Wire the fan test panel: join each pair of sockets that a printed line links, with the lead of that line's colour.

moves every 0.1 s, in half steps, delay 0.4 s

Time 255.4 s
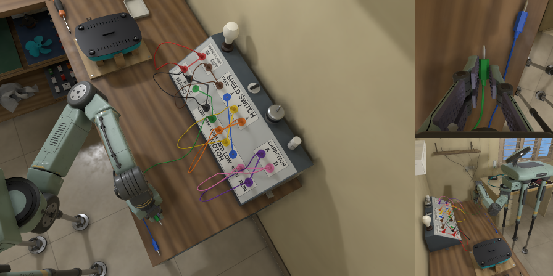C566 R481738286517597482427500432013e423706369

R494460600472442501500e409524499
R499462597470444500500e422518495
R503464595470446502500e438516495
R509466594468446502500e454512495
R515470594465446504500
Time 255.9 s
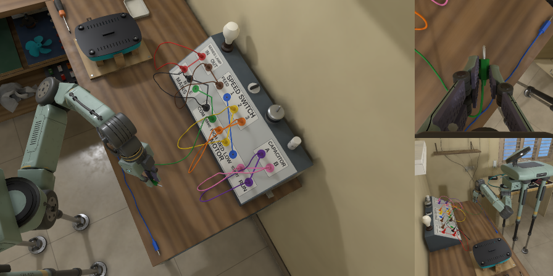C566 R478721312529592474462486409013e396710373

R519472597463446504500
R523470593463448506500e484498498
R526472590461452506500e492492499
R528474590459452507500
R528476588459454509500
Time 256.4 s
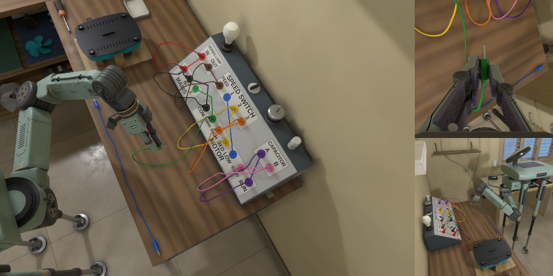C566 R479713335541585466506460408013e381714371

R529476582457456509500
R529478578455456509500
R528480572452456511500
R527484566452460511500
R525488559452462513500
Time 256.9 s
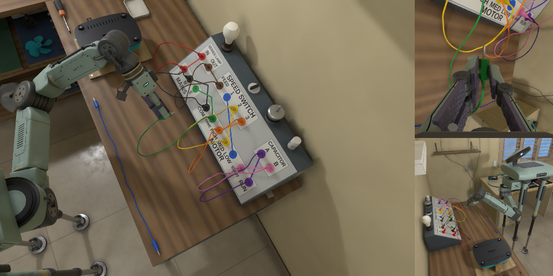C566 R486704362554572457548431446013e381713371

R524498557450464512500
R524510551448466514500
R524526549450468514500e510512503
R525552543463476510500e508522501
R526572537477486505500e512536499
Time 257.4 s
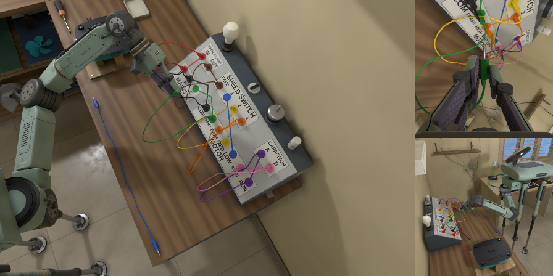C566 R493700381565558451567426501013e387712372

R531582532488494503500e520538498
R529574526
R526560519
R520546516
R513522510
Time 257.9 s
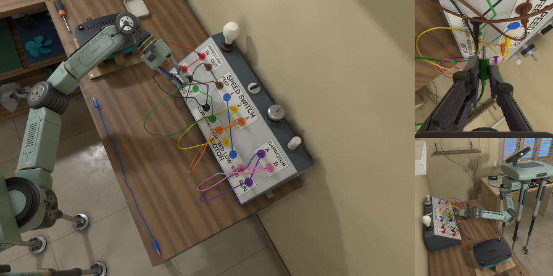C566 R500710393572545447568442544013e391717373

R504506502
hold
hold
R498496496
R499490488
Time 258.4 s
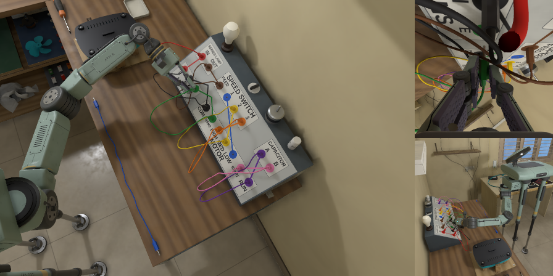C566 R506724398572545447568443545013e398723373

R502488482
R506492481
R512500483
R514504486
R509504491
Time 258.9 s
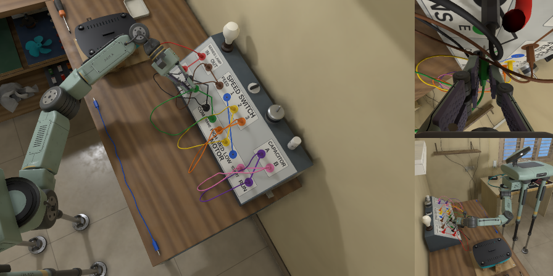C566 R506723397572545447568443545013e397723373

hold
hold
R493488495
R485476490
R483468488e478484499
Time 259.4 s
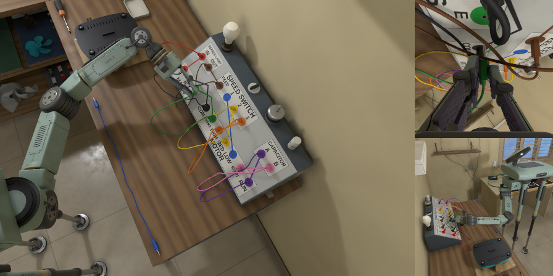C566 R508722393572545447568443545013e396724372

R486470486
R492478483
R498484480
R502492486
hold
